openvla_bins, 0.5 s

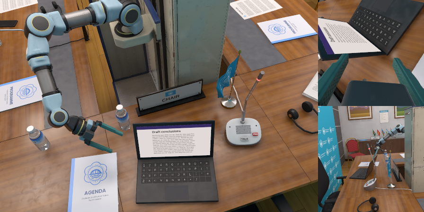R -184 149 1137, 83 42 36, -53 81 27, 80. Camera 1893, -7 -60 -80

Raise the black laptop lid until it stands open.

126 123 124 130 123 133 255
